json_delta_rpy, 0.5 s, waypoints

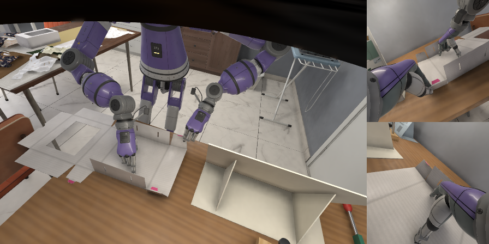R 480 60 10, -4 9 -99, 94 33 0, 74, tips 15 -14 122, 15 107 123, 6 43 75, -10 40 66. L 342 230 53, 10 -22 -97, -98 16 -14, 0, tips 15 -40 125, 16 -54 126, 6 -43 74, -10 -40 66. Base. Camera 874 281 607, -75 -10 -66, -21 97 10

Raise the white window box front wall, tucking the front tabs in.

{"right": {"position": {"x": -1.9, "y": -4.1, "z": -17.0}, "rotation": {"roll": -0.4, "pitch": -0.5, "yaw": 0.8}, "grip": 0.61, "thumb": {"thumb_x": -8.7, "thumb_y": 7.1, "thumb_z": 0.8}, "index": {"index_x": 3.5, "index_y": 2.2, "index_z": -1.5}, "middle": {"middle_x": 0.0, "middle_y": 0.0, "middle_z": -0.1}, "ring": {"ring_x": 0.0, "ring_y": 0.0, "ring_z": -0.1}}, "left": {"position": {"x": -10.9, "y": -43.4, "z": 30.0}, "rotation": {"roll": 1.6, "pitch": 4.4, "yaw": -13.8}, "thumb": {"thumb_x": 1.3, "thumb_y": -12.3, "thumb_z": -5.5}, "index": {"index_x": 2.0, "index_y": 12.0, "index_z": -5.0}, "middle": {"middle_x": 0.0, "middle_y": -0.1, "middle_z": -5.7}, "ring": {"ring_x": 0.0, "ring_y": 0.0, "ring_z": -5.6}}, "base": {"forward": -0.2, "left": 0.0, "turn_left": 0.0}}
